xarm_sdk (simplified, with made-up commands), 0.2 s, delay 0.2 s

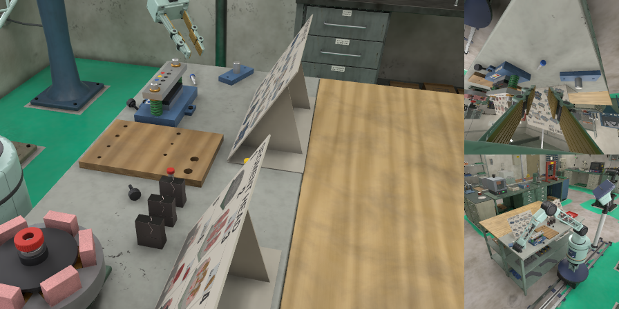R 655 -402 956, -60 -62 -50, 72 -70 1, 36. Base. Camera -727 -860 1515, 81 18 -56, 24 -97 2
arm.set_servo_cartesian([655.4, -402.0, 955.8, 179.2, 59.9, 45.2])
arm.set_gripper_position(176)
base.move(0.0, 0.0, 0.0)

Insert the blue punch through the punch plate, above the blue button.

arm.set_servo_cartesian([660.1, -394.6, 934.2, 180.1, 72.2, 30.2])
